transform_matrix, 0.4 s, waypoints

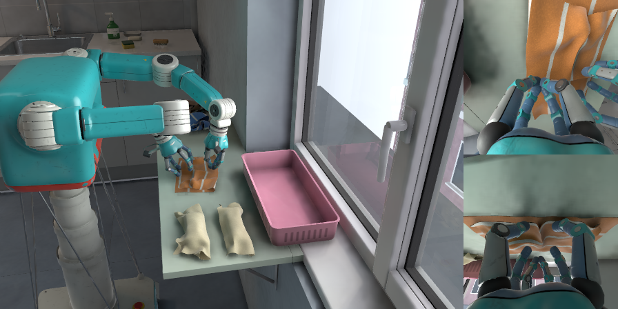R 393 28 28, 43 -6 -90, 72 63 30, 51, tips 0 -32 123, 32 0 123, 0 32 123, -32 0 123. L 491 10 37, -19 2 -98, -78 -61 13, 0, tips 0 6 123, 8 0 124, 0 -6 123, -8 0 125. Base. Camera 335 -1285 768, 15 87 -47, 98 -18 -1
right matrix: -0.545 0.719 0.431 0.393 0.777 0.626 -0.062 0.028 -0.314 0.301 -0.900 0.028; gripper: 0.051; thumb: 0.000 -0.032 0.123; index: 0.032 0.000 0.123; middle: 0.000 0.032 0.123; ring: -0.032 0.000 0.123
left matrix: 0.599 -0.779 -0.185 0.491 -0.790 -0.612 0.021 0.010 -0.130 0.134 -0.982 0.037; gripper: 0.000; thumb: 0.000 0.006 0.123; index: 0.008 0.000 0.124; middle: 0.000 -0.006 0.123; ring: -0.008 0.000 0.125
base: 0.000 0.000 0.000

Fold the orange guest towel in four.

right matrix: -0.545 0.719 0.431 0.392 0.777 0.626 -0.061 0.028 -0.314 0.301 -0.900 0.031
left thumb: 0.000 0.002 0.121; index: 0.002 0.000 0.121; middle: 0.000 0.000 0.120; ring: -0.001 0.000 0.121
